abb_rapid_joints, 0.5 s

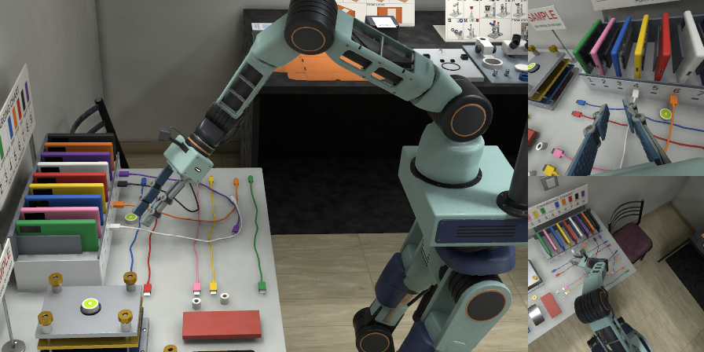R joints -6 55 -30 103 113 48 48, 672 -62 103, 63 30 -71, 45 -89 2, 32. Torso joints 419. Base. Camera 532 1285 1041, -8 -84 -53, -100 7 4
MoveAbsJ [-5.7,55.1,-30.2,102.9,112.5,48.4,47.6], vmax, fine, tool0;
g_MoveTo 32.2;
Set_torso [419.1];
Set_base [0.0,0.0,0.0];

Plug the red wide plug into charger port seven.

MoveAbsJ [-1.5,59.1,-30.0,92.1,94.9,60.0,47.3], vmax, fine, tool0;
Set_base [0.0,-0.1,0.0];
